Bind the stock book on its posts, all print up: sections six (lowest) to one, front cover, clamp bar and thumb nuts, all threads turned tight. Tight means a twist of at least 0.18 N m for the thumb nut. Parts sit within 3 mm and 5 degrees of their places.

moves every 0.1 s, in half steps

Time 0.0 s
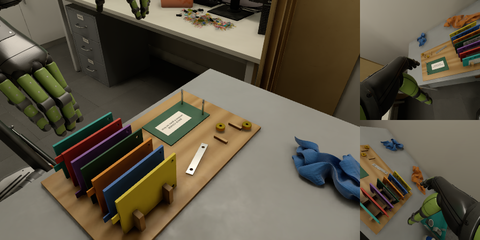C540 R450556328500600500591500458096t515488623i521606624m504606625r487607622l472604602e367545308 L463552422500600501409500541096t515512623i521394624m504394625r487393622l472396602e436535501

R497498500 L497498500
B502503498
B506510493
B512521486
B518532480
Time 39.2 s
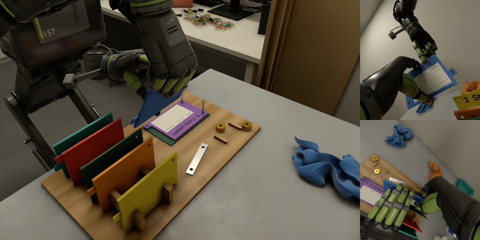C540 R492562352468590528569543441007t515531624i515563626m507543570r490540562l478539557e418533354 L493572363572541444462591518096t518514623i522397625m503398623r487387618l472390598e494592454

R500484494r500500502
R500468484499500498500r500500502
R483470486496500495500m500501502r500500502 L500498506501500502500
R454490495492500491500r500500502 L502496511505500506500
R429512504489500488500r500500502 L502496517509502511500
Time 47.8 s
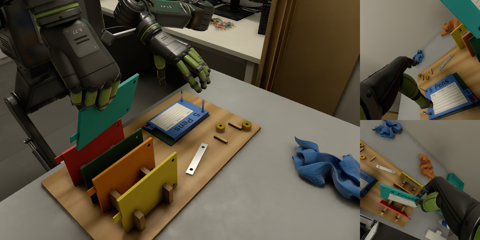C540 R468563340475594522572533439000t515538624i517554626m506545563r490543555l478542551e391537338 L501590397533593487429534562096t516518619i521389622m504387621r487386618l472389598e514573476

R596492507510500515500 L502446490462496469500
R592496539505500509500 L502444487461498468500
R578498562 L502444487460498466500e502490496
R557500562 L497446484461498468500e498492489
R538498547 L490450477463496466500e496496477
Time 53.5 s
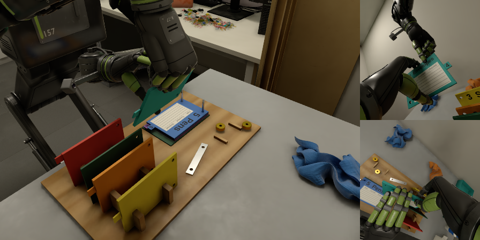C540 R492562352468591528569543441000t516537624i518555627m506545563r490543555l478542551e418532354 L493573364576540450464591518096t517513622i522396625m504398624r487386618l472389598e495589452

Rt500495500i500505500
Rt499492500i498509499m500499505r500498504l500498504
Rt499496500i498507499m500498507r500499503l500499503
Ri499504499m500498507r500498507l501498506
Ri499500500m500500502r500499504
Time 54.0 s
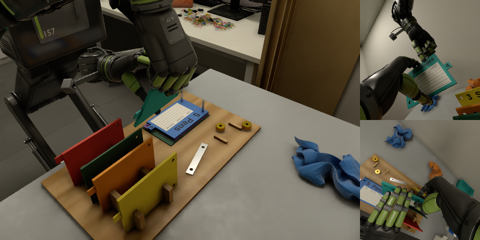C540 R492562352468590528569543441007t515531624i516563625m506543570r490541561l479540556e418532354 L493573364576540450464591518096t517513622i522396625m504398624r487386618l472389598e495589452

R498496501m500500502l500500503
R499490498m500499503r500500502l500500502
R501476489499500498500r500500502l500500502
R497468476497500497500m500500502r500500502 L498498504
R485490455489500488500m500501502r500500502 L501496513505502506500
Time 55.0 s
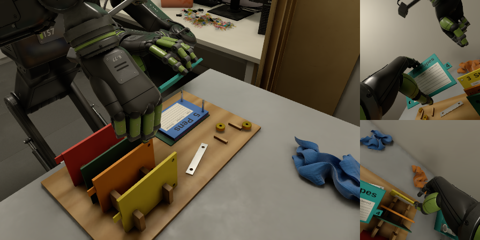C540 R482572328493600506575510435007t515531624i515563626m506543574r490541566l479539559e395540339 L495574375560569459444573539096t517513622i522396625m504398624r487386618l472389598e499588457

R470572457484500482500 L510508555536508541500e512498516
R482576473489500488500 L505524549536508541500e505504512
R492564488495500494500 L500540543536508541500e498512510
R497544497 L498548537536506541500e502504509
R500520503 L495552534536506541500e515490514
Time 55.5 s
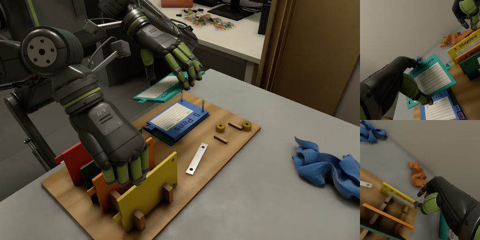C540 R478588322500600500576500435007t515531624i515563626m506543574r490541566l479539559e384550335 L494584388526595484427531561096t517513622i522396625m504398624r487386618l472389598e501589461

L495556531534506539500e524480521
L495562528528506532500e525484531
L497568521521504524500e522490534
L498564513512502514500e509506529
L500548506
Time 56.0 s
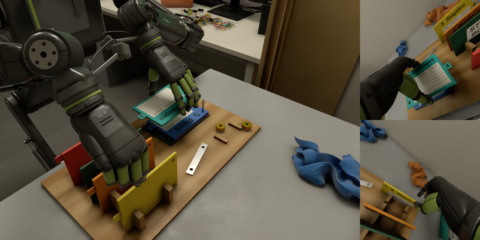C540 R478589323500600500576500435007t515531624i515563626m506543574r490541566l479539559e383551335 L492601393504600503426501567096t517513622i522396625m504398624r487386618l472389598e506587468

L498524501
L498506501
hold
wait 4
R503498503
hold
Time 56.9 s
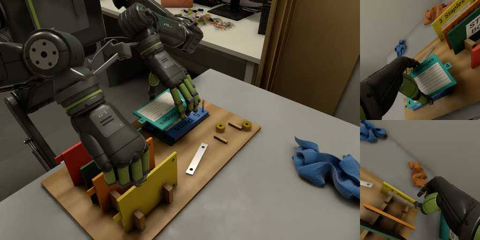C540 R479589323500600500576500435007t515531624i515563626m506543574r490541566l479539559e384551335 L492604393504600502426502567096t517513622i522396625m504398624r487386618l472389598e505589470

R500498503
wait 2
R500506503 L514498519498502501500
R500514503 L529500536497502503500
R501520504 L534500542497500505500
R500522506 L529500536
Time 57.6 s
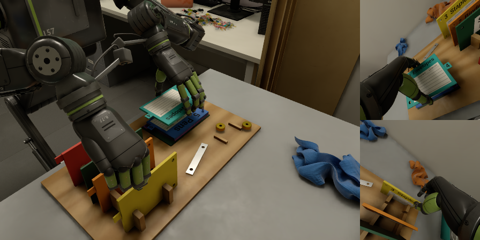C540 R479591323500600500576500435007t515531624i515563626m506543574r490541566l479539559e384552335 L497604399502600501426501567096t517513622i522396625m504398624r487386618l472389598e507590477

R498520504 L517502522498502501500
R498514501 L505504506
R500508500502502499500 L500506500
R500508500 L498510501
R500508503500500500500 L500512503
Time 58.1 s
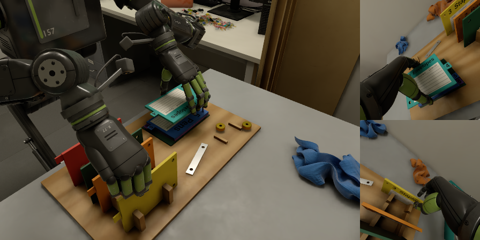C540 R479596323501600500575500434007t515531624i515563626m506543574r490541566l479539559e384554335 L499606401501600500427501568096t517513622i522396625m504398624r487386618l472389598e508591482

R498508504 L500514503
R500508503 L498510501
R498506501 L498508501
R498502501 L498504501
L498502504
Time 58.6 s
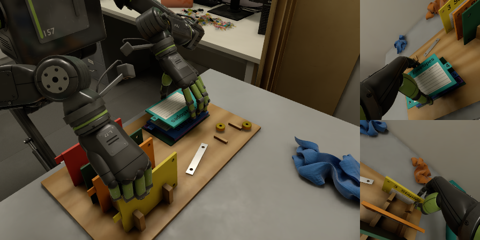C540 R479598323500600500575500434007t515531624i515563626m506543574r490541566l479539559e383555335 L499609401501600500427501568096t517513622i522396625m504398624r487386618l472389598e507592483

L500502503
L500502503
L501502502
L500502500
L498502501
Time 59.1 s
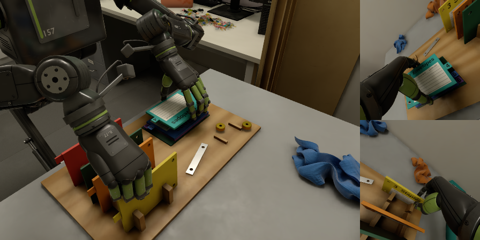C540 R479598323500600500575500434007t515531624i515563626m506543574r490541566l479539559e383555335 L500610401501600500427501568096t517513622i522396625m503398624r487386618l472389598e507593483

hold
L498500501
hold
hold
hold
Rt500504500i501494500 L498502501
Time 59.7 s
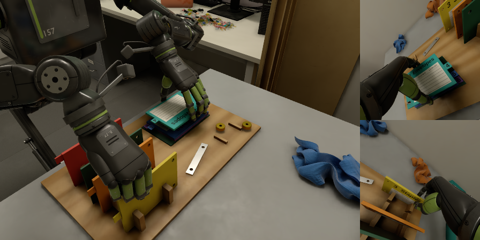C540 R479598323500600500575500434007t515531624i515563626m506543574r490541566l479539559e383555335 L499611401501600500427501568096t517513622i522396625m503398624r487386618l472389598e507593484

L500506503
Rt500504500i501494500 L500510503
Rt499504500i500494500 L500510503
Rt499504500i500494500 L498510501
Rt499504500 L498510501
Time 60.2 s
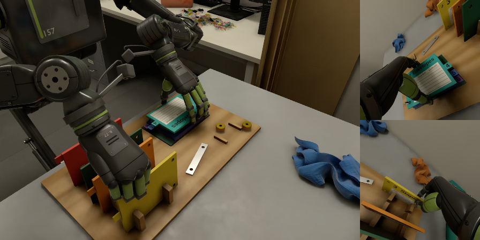C540 R479598323500600500575500434000t515536624i516555627m506543574r490541566l479539559e383555335 L500614401501600500427501568096t517513622i522396625m503398624r487386618l472389598e506594485

Rt500501499i501495498 L498508501
Rt501506498i502491497m500500499r500500499l500500499 L498506501
Rt501511496i502487495m500500497r500500497l500500497 L498504501
Rt501514495i502487495l501500497
Rm500500497r500500497
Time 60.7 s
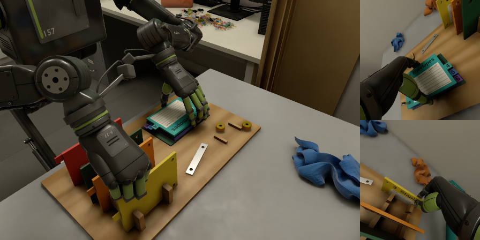C540 R479598323500600500575500434000t515536624i517552626m506543571r490541564l479539557e383555335 L499616401501600500427501568096t517513622i522396625m503398624r487386618l472389598e506595485

Rm500500497r500500497l501501498 L500498503
Rt502513496m500500497l501501498
Rm500500497r500500497l500500498
Ri502489496m500500497r500500497l500500498
R500494503 Lt500490502i500504501m500505500
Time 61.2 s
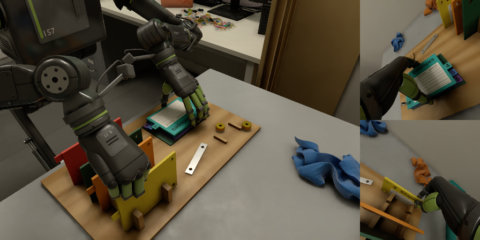C540 R479598323500600500575500434000t515535625i517551625m506543567r490540560l479540554e383555335 L499616401501600500427501568096t517513622i522396625m503398624r487386618l472389598e506595485

R500476503i502490496m500500497r500501497l500501498 Lt500497501i500501500m500502500
R500454503 Lt500501499i500499500m500499500r500499499l500499499
R500432503 Lt500504498i500497499m500497500r500496498l500497497
R500418503t501515495m500501498r499501499l500501499 L498494501t500506497i500496499m500495500r500494496l500495496
R500406503 L498476501t498508496i499492496m500488497l500496497
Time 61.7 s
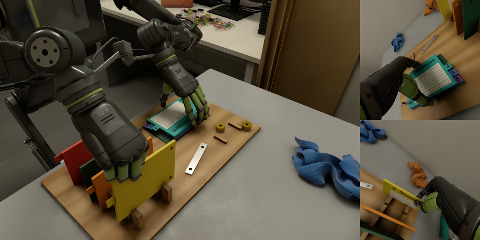C540 R479586323500600500575500434000t516535625i517551625m506544564r490541557l479541552e384549335 L499616401501600500427501568096t518517620i522394624m503394624r487383616l472389597e506595485

R498402504501500502500 L498452501t498503498i499492496m501492497r500501500l499499499e514478485
R496412511508500509500i501491496m500501500r500501499 L498426501496498495500t498499500i499495496m501495498r500505503l500502502e517466477
R496428520516500518500 L499412498491498489500i500497498m501500500
R494454527521500524500 L500420494480496480500l500502501
R495478531521500527500 L501436492472494471500r500501501
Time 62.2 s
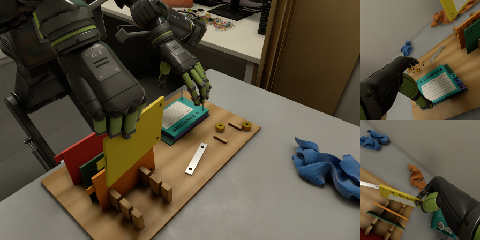C540 R478566327489599510575515435000t514535624i517551625m506545563r490543556l478542551e392538338 L500598400509599492426512566096t516519619i521388621m504386621r487386617l472389597e509588480

R498488534521500527500 L501444489468494467500
R504488541522500526500 L502444487466494464500
R524490558518500521500t504515495 L502446487467492462500
R544492575513500515500 L502448487467492462500l500500501e505490493
R556494579 L501450486466494464500
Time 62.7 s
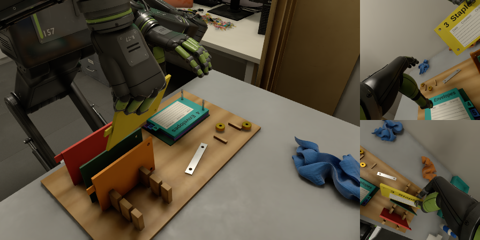C540 R482563341469591527569541440000t515535625i517551625m506545563r490543556l478542551e408533346 L502583395542584466433554551096t515519619i521388621m504387621r487386618l472389597e510586479

R555496572 L501450486466494464500
R542498554500500500500 L494452481467494465500
R527498534 L485456471468494467500
R513498515500500500500 L464470449472494471500e477504440
L442486431479496476500
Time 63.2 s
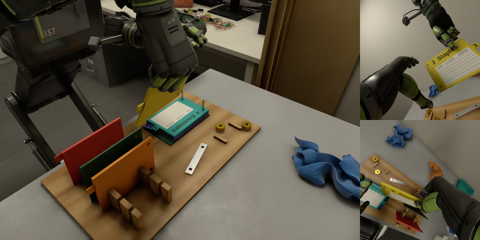C540 R492563353468591528568542440000t515535625i517551625m506545563r490543556l478542551e418532354 L500571387566554448453584528096t515519619i521388621m504387621r487386618l472390598e507587471

R497498500 L433494426484496482500e442530415
L435498432488498486500
Ri501492497 L451500450492498491500
L468500467495498494500
L484498485496500498500
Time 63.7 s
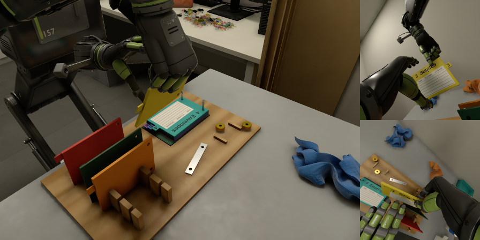C540 R492563353468591528568542440000t515535625i517551625m506545563r490543556l478542551e418532354 L486570370573541445463591518096t515519619i521388621m504387621r487386618l472390598e494591454

L495498497
hold
hold
hold
hold
R496498501
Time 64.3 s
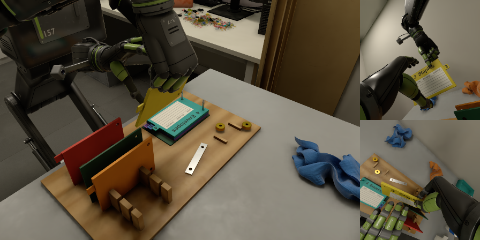C540 R492563353468591528568542440000t515535625i517551625m506545563r490543556l478542551e418532354 L485570370573540445463591517096t515519619i521388621m504387621r487386618l472390598e494591453

hold
hold
R500498503
hold
Rt504516494i501493497 L501500502499500498500
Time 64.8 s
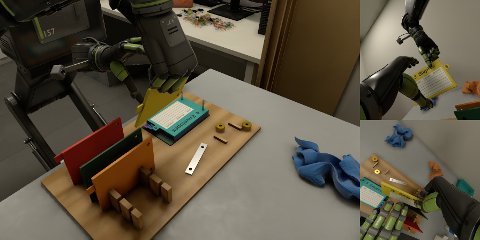C540 R492563353468591528568542440000t515535625i517551625m506545563r490543556l478542551e418532354 L485570370573540445463591517096t515519619i521388621m504387621r487386618l472390598e494591453

L507504496498498494500
L515510490496496493500
L521514484496496493500
L522512483
L521510484
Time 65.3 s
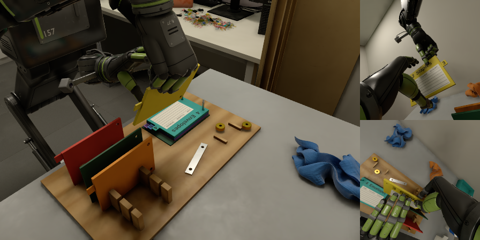C540 R492563353468591528568542440000t516535624i517551625m506545563r490543556l478542551e418532354 L490573366576535445467593514096t515519619i521388621m504387621r487386618l472390598e494592454

L519506489
L512500495
L504494499e506490498
hold
L500494503
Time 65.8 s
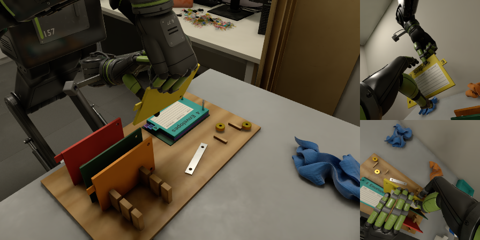C540 R492563353468591528568542440000t516535624i517551625m506545563r490543556l478542551e418532354 L493573364576535445467593514096t515519619i521388621m504387621r487386618l472390598e495591454

hold
hold
L501498502498506501500
L504498502497512503500
L504498505498514504500
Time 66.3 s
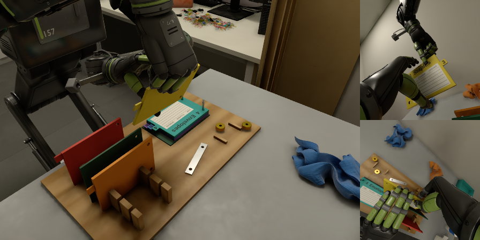C540 R492563353468591528568542440000t516535624i517551625m506545563r490543556l478542551e418532354 L493573364572536441466593515096t515519619i521388621m504387621r487386618l472390598e496591456

L501498504498512504500
L500498503
hold
hold
L500498500
Rt502516495 L503500500
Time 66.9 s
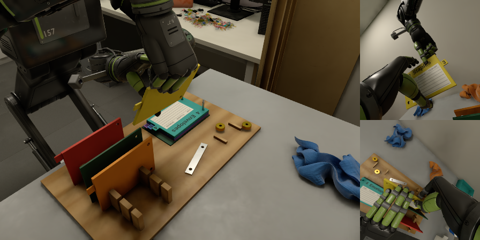C540 R492563353468591528568542440000t516535624i517551625m506545563r490543556l478542551e418532354 L493573364569537438466593516096t515519619i521388621m504387621r487386618l472390598e498591458

hold
hold
hold
Lt500493503i500506502m499507501
Lt500488504i501506502
Lt501494502i501506502m499507501
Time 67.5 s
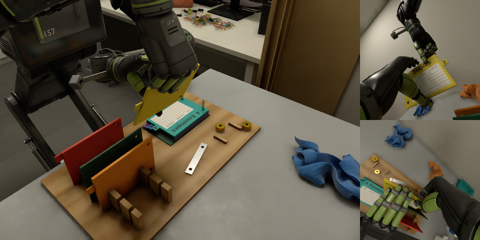C540 R492563353468591528568542440000t516536624i517551625m506545563r490543556l478542551e418532354 L494574364569537438466593516096t515514621i521392622m504392622r487386618l472390598e498591458

Lt501494502i500507502m500507501
L498496501t502494503i500507502m500507501
Lt502493503i500507502m500507501
Li500507501m501507500
Li500507501m501507500
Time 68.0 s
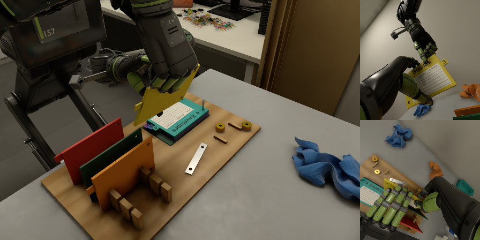C540 R492563353468591528568542440000t516536624i517551625m506545563r490543556l478542551e418532354 L494574364569536438466593516096t517514622i522398624m503398623r487386618l472390598e498591458

Lt500491502i500506501
Lm500505500
Lm500504501
hold
Rt501512496i501494498
Rt500504499i500498500
Rt500499500i500501500
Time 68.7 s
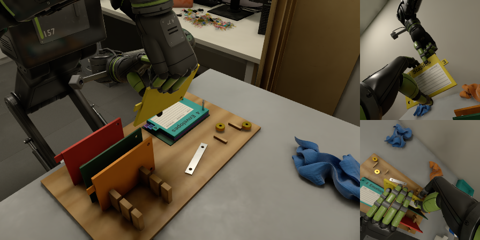C540 R492563353468591528568542440000t515535624i517552626m506545563r490543556l478542551e418532354 L494574364569537438466593516096t517514622i522398624m504398623r487386618l472390598e498591458

Rt500497500i499503501
Rt500495500i499505501
Rt500491499i498515500m500499505r500500503l501498502
Rt500494499m500500506r500499504l501497503
Rt500499500i499508499m500500506r500498507l500499504
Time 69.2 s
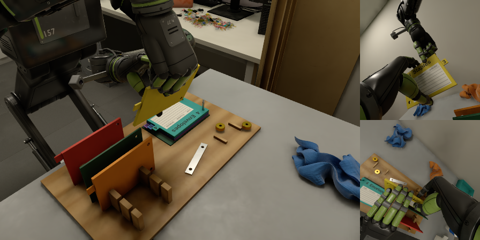C540 R492563353468591528568542440011t515527624i515562626m507544567r490542558l479540553e418532354 L494574364569536438466593516096t517514622i522398624m504398623r487386618l472390598e498591458

Rt500505500i500501499m500501504r500499504l500499503
Rm500500502r500500504
Rt500503500m500500502r500500502l500500502
R498496501m500500502r500500502l500500502
R499490498r500500502
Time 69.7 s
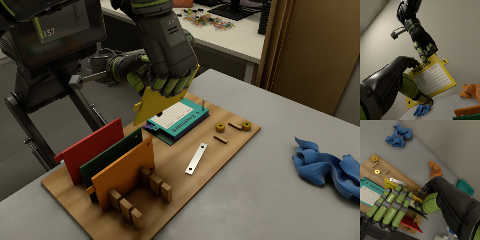C540 R492563353468591528568542440008t515531624i515563625m507545571r490541564l478539557e418532354 L494574364569536438466593516096t517514622i522398624m504398623r487386618l472390598e498591458

R499476490m500500502l501500502
R494466478497500497500r500499501 L500496503501500502500
R474486470491500489500m500499501r500499501l501500502 L502496509505500506500
R450516464484500482500 L502496514508502509500
R430540463482500479500m500499501l500500501 L501496523513502515500
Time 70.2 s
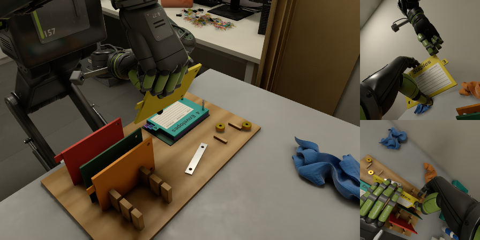C540 R488561346474594522571534438007t515531624i515563625m507544573r490540566l479539559e410532348 L494574366568541439462591519096t517514622i522398624m504398623r487386618l472390598e499591459

R422550462479500476500 L504494531520502520500
R420556466478500474500 L507494542525502526500e519488518
R423560469479500473500 L511494549530504532500e521480518
R436566476483498478500 L513496552535504534500
R457576484488498486500 L511504552536504535500
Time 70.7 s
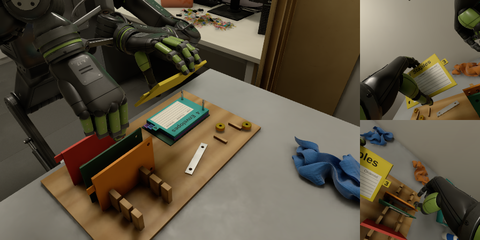C540 R468577335497600503575504434007t515531624i515563625m507544574r490540566l479539560e378544335 L496574376552570451443571541096t517514622i522398624m504398623r487386618l472390598e503588464

R479570494493500492500 L505518546536504535500
R493554501 L500530537534504536500
R498530501 L496540532534504536500e500502500
R500510503 L494544532536504535500
L495544531535504534500
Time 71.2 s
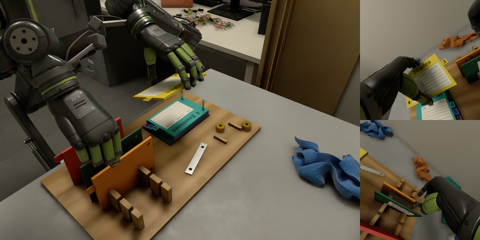C540 R466590334501600500575500434007t515531624i515563625m507544574r490540566l479539560e372551334 L495584387522595478427532561096t517514622i522398624m504398623r487386618l472390598e504588465

L494546529533506535500e498506504
L494554524528504529500e510494515
R500498503 L496564520521502521500e517494528
L498562513513502512500e514496528
L498548507
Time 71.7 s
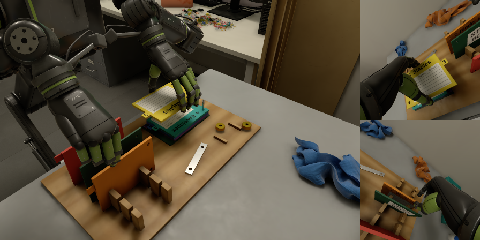C540 R466590334500600500575500434007t515531624i515563625m507544574r490540566l479539560e372551334 L493600393499600500426499567096t517514622i522398624m504398623r487386618l472390598e506588470

L500528503
L500510503
hold
hold
L501498504
R498504501498500501500 L513500518
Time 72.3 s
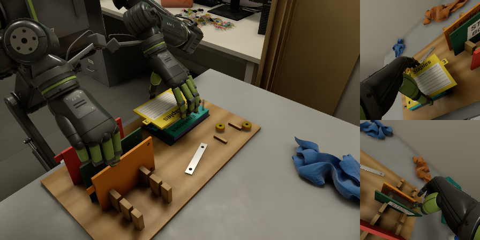C540 R466590334500600500575500434007t515531624i515563625m507544574r490540566l479539560e372551334 L493604394499600500426499567096t517514622i522398624m504398623r487386618l472390598e506590472

R498512501 L526500533
R500518503 L531500539500498497500
R501518502 L527500534
R498514501 L517502520
R498510501 L507504508
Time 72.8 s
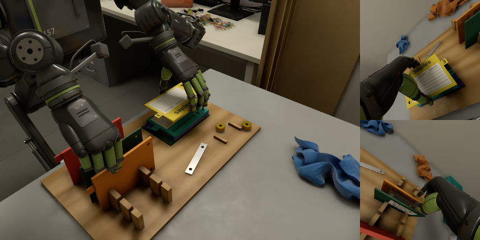C540 R466594334500600500575500434007t515531624i515563625m507544574r490540566l479539560e372553334 L499605401500600500425500566096t517514622i522398624m504398623r487386618l472390598e508590481

R498508501 L500508503
R500508503 L498510501
R500508503 L498512501
R500508503 L498512501
R498508501 L498512501
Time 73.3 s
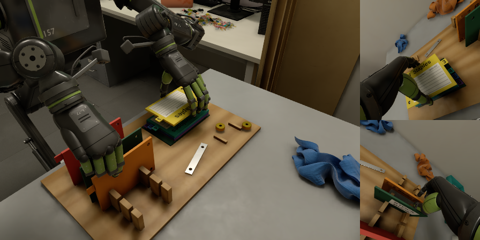C540 R466597334500600500575500434007t515531624i515563625m507544574r490540566l479539560e372554334 L499608401500600500425500566096t517514622i522398624m504398623r487386618l472390598e507592482

R498506501 L498508501
L500504503
R500500503 L498502504
L500502503
L501502502
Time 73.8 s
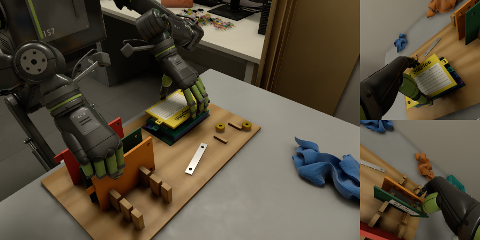C540 R466598334500600500575500434006t515532624i515563625m507544574r490540566l479539560e372554334 L499610401500600500425500566096t517514622i522398624m504398623r487386618l472390598e507593483

L501502502
hold
L498502501
hold
hold
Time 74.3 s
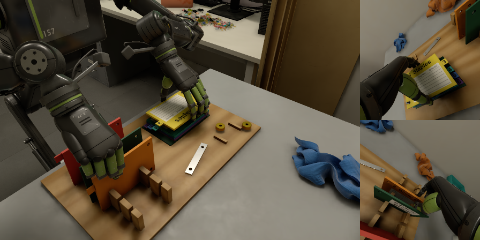C540 R466598334500600500575500434006t515532624i515563625m507544574r490540566l479539560e372554334 L500611401500600500425500566096t517514622i522398624m504398623r487386618l472390598e507593483

L500498503
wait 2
Rt500504500i501496500 L498500501
L498504501
Rt500504500i500496500 L498508501
Rt500504500i500496500 L500508503
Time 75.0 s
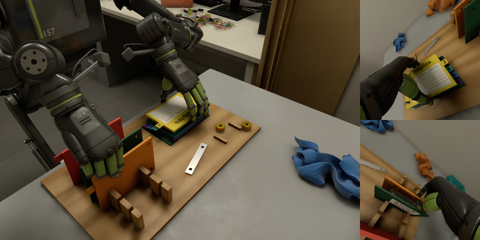C540 R466598334500600500575500434001t515536624i516559625m507544574r490540566l479539560e372554334 L499613401500600500425500566096t517514622i522398624m504398623r487386618l472390598e506594483

Rt500504500i500496500 L500508503
Rt500504500i501495500 L500506503
Rt500501500i501495500 L498504501
Rt500503499i500497499 L498504501
Rt501508497i501493497m500500498r500501498l500500498
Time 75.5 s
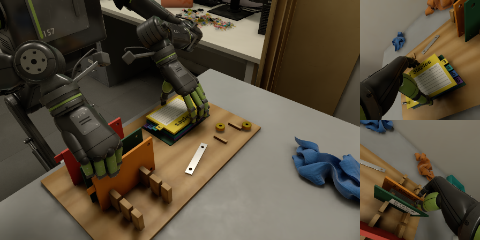C540 R466598334500600500575500434000t515537625i516555626m507544574r490540566l479539560e372554334 L499615401500600500425500566096t517514622i522398624m504398623r487386618l472390598e506595484

Rt501514495i502489495m500500497r500500497l501500497 L500502503
Rm500500497
Ri502488496m500500497r500500497l501501497
Rm500500497r500500497
Rm500500497l500500498
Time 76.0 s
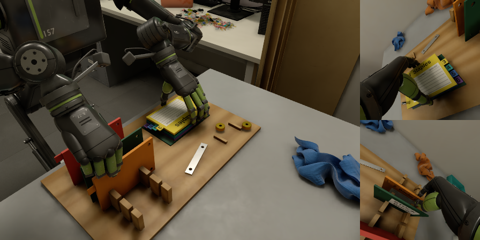C540 R466598334500600500575500434000t515539624i516555626m507544569r490540561l479540555e372554334 L499615401500600500425500566096t517514622i522398624m504398623r487386618l472390598e506595485

R498494501i502488495m500500497r500500497l500500498 Lt500494502i500504501m500504501
R500476503 Lt500498500i500501500m500501500
R500454503m500500497r500501497l500501498 Lt500501499i500499500m500499500r500499499l500499499
R500434503 Lt500503499i500496500m500496500r500496498l500497497
R498418501m500500497r500501498l500501498 L498494501t500505497i500498501m500495500r500494496l500495496
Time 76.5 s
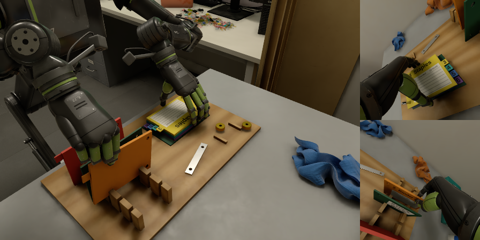C540 R466588334500600500575500434000t515539624i516555625m507544565r490541558l479541553e372551334 L500615401500600500425500566096t517517621i522395624m504395624r487384616l472388597e506595485

R500406503 L498476501t500509495i500488495m500488497r500493495
R503402503500500503500 L500452503t499504497i499492496m500492497r500498499l500501501
R510412502506500510500m500501498r499501499l500501499 L500426500496500495500t498499500m500495498r500503502l500504503e517466477
R518428500516500518500 L500412497491498489500t500496502i499500500r500507505
R527454500521500524500 L500418494482498479500
